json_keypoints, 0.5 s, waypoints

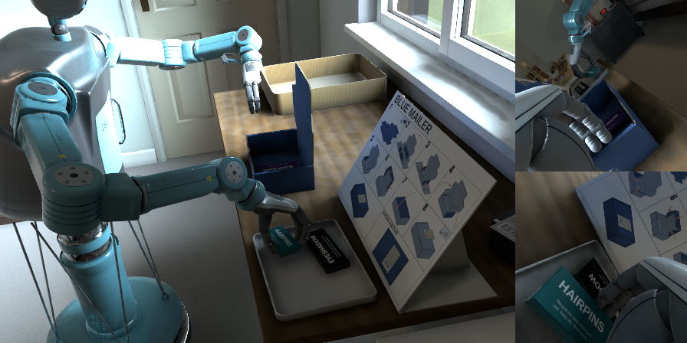R 557 -376 797, 7 -20 -98, 95 32 0, 45, tips 15 16 124, 21 75 125, 5 76 125. L 546 190 879, 0 -21 -98, 0 98 -21, 32, tips 15 -23 124, 21 -70 125, 4 -70 125. Base. Camera 483 -1191 1457, 3 86 -50, 99 -10 -10
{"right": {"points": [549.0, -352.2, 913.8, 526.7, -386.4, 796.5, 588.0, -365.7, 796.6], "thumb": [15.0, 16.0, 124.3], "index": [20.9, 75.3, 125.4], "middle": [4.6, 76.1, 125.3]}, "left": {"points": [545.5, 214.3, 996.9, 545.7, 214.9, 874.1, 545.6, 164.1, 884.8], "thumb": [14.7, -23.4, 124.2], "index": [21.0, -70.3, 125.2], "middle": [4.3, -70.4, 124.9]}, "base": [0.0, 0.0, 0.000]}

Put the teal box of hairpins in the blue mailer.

{"right": {"points": [548.7, -240.9, 968.2, 552.0, -275.7, 850.8, 583.6, -237.2, 850.8], "thumb": [16.0, 28.5, 122.6], "index": [20.7, 66.4, 124.1], "middle": [4.6, 70.8, 124.3]}, "left": {"points": [545.4, 214.2, 996.9, 545.5, 214.9, 874.1, 545.5, 164.0, 884.8], "thumb": [14.8, -23.3, 124.2], "index": [21.7, -71.0, 125.9], "middle": [4.3, -70.8, 125.7]}, "base": [0.3, 0.1, 0.000]}
